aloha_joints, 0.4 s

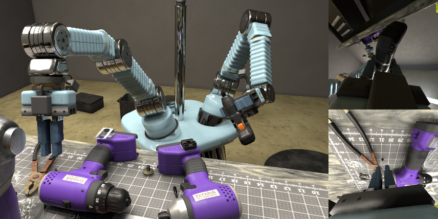R joints 33 25 -6 40 -10 84 -11, 484 -647 58, 26 -16 -95, 52 85 0, 13. L joints -39 30 -15 118 127 60 -13, 498 -162 49, 35 -93 11, 72 34 60, 41. Torso joints 249. Camera 1037 -686 366, -80 45 -40, 49 87 -1
[-0.687, 0.516, -0.267, 2.063, 2.225, 1.054, -0.223, 0.44, 0.580, 0.434, -0.102, 0.701, -0.176, 1.470, -0.190, 0.13, 0.249]

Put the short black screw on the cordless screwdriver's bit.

[-0.610, 0.589, -0.148, 2.083, 2.411, 1.101, 0.137, 0.34, 0.579, 0.432, -0.101, 0.704, -0.177, 1.469, -0.190, 0.13, 0.249]
